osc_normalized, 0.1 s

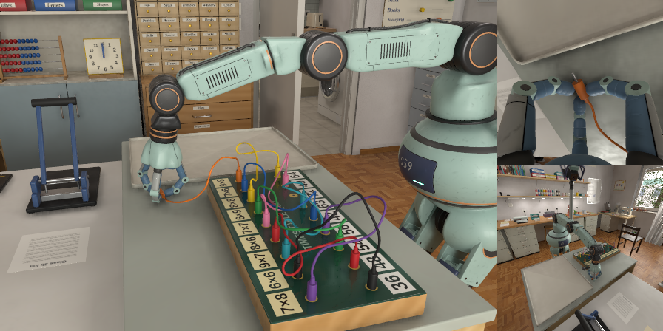R 731 -55 1, 13 -9 -99, -68 72 -15, 17, tips 0 -18 133, 16 9 132, -12 6 133. Base. Camera 758 869 436, -24 -90 -37, -97 26 0

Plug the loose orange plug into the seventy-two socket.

[0.000, 0.000, 0.000, 0.000, 0.000, 0.000, 1.00, 0.000, 0.000, 0.000, 0.000, 0.000, 0.000, 0.002, -0.002, -0.007, 0.000, 0.000, 0.000]
